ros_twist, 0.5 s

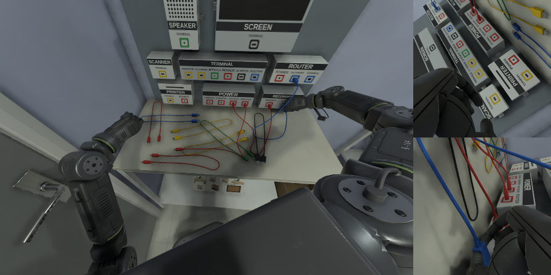R 490 -616 909, 53 -22 -82, 42 91 3, 4, tips 16 27 91, 15 50 92, 6 38 53, -8 36 47, -18 35 43. L 542 97 1055, 98 6 -17, -6 100 0, 10, tips 14 -23 90, 14 -56 91, 6 -36 62, -8 -33 55, -18 -33 50. Base. Head -22 52. Camera 122 -30 1394, 57 -23 -79, -37 -93 0

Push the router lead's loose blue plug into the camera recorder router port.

right_twist: {linear: {x: 0.010, y: -0.004, z: 0.001}, angular: {x: 0.02, y: 0.05, z: 0.00}}
right_gripper: {position: 0.000}
right_thumb: {thumb_x: 0.000, thumb_y: 0.000, thumb_z: 0.000}
right_index: {index_x: 0.000, index_y: 0.000, index_z: 0.000}
right_middle: {middle_x: 0.000, middle_y: 0.000, middle_z: 0.000}
right_ring: {ring_x: 0.000, ring_y: 0.000, ring_z: 0.000}
right_little: {little_x: 0.000, little_y: 0.000, little_z: 0.000}
left_twist: {linear: {x: 0.000, y: 0.000, z: 0.000}, angular: {x: 0.00, y: 0.00, z: 0.00}}
left_gripper: {position: 0.010}
left_thumb: {thumb_x: 0.000, thumb_y: 0.000, thumb_z: 0.000}
left_index: {index_x: 0.000, index_y: 0.000, index_z: 0.000}
left_middle: {middle_x: 0.000, middle_y: 0.000, middle_z: 0.000}
left_ring: {ring_x: 0.000, ring_y: 0.000, ring_z: 0.000}
left_little: {little_x: 0.000, little_y: 0.000, little_z: 0.000}
cmd_vel: {linear: {x: 0.000, y: 0.000}, angular: {z: 0.000}}
head: {pan: 0.00, tilt: 0.00}
